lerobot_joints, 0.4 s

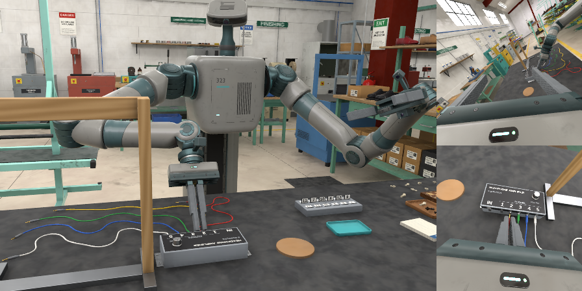R joints 62 58 -76 125 -148 79 76, 639 -311 34, 65 -8 -75, -12 -99 0, 6. L joints 46 25 -3 94 -78 79 -64, 681 155 318, 23 -97 -7, -89 -18 -42, 128. Torso joints 638. Camera 1429 -586 439, -90 36 -23, 37 93 2
{"right_j1.pos": 61.5, "right_j2.pos": 57.5, "right_j3.pos": -75.7, "right_j4.pos": 125.2, "right_j5.pos": -147.9, "right_j6.pos": 79.1, "right_j7.pos": 76.4, "right_grip.pos": 4, "left_j1.pos": 46.0, "left_j2.pos": 25.3, "left_j3.pos": -3.5, "left_j4.pos": 94.3, "left_j5.pos": -77.8, "left_j6.pos": 79.4, "left_j7.pos": -64.4, "left_grip.pos": 100, "t1.pos": 638.4}

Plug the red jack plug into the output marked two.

{"right_j1.pos": 61.8, "right_j2.pos": 57.0, "right_j3.pos": -75.5, "right_j4.pos": 123.5, "right_j5.pos": -147.4, "right_j6.pos": 78.4, "right_j7.pos": 75.6, "right_grip.pos": 0, "left_j1.pos": 46.0, "left_j2.pos": 25.3, "left_j3.pos": -3.5, "left_j4.pos": 94.2, "left_j5.pos": -77.8, "left_j6.pos": 79.4, "left_j7.pos": -64.4, "left_grip.pos": 100, "t1.pos": 638.4}
